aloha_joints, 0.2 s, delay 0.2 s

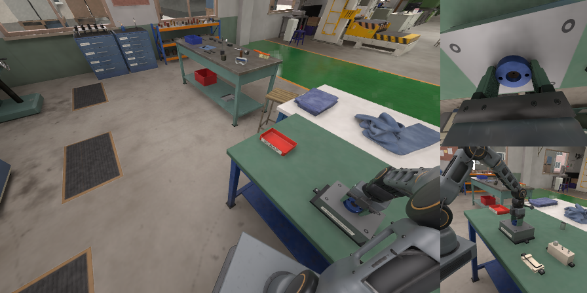R joints 22 27 107 0 46 5, 470 -166 87, 0 0 -100, -46 -89 0, 59. Torso joints 507. Base. Camera 10 204 684, 60 32 -73, 47 -88 0
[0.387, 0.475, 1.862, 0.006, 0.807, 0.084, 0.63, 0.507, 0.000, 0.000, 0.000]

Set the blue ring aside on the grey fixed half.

[0.387, 0.459, 1.859, 0.006, 0.826, 0.085, 0.52, 0.507, 0.000, 0.000, 0.000]
